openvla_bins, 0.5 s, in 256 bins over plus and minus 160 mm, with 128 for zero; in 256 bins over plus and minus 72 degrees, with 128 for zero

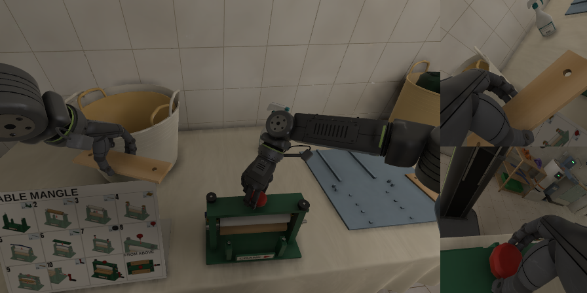R 101 138 529, 0 78 63, -65 48 -59, 47, tips 13 7 105, 20 68 106, 5 67 106, -8 33 56, -18 33 50. L -209 31 407, 1 78 63, -29 60 -74, 47, tips 13 -10 104, 20 -70 105, 5 -70 105, -8 -36 47, -18 -35 43. Base. Camera 664, 0 -77 -63

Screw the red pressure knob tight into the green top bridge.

128 129 128 128 192 179 94 129 140 127 127 123 127 128 124 126 128 128 126 128 128 126 128 128 128 128 128 128 101 128 128 128 128 128 128 128 128 128 128 128 128 128 128 128 128 128 128
